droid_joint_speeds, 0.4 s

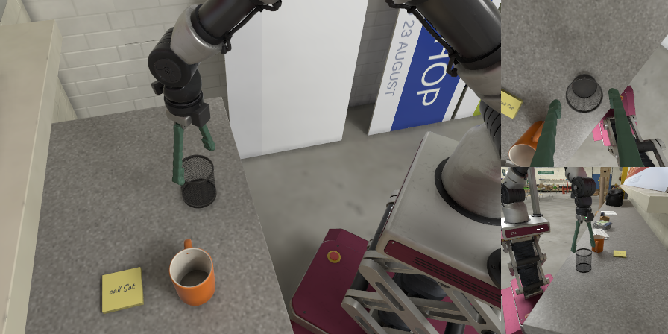R joints -25 43 -6 93 6 43 17, 565 204 902, 0 0 -100, 0 -100 0, 96. Torso joints 202. Camera 193 591 1516, 33 -55 -77, -86 -52 0

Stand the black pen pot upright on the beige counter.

[0.00, 0.13, 0.02, 0.02, 0.01, -0.15, 0.00, 0.00, 0.000]
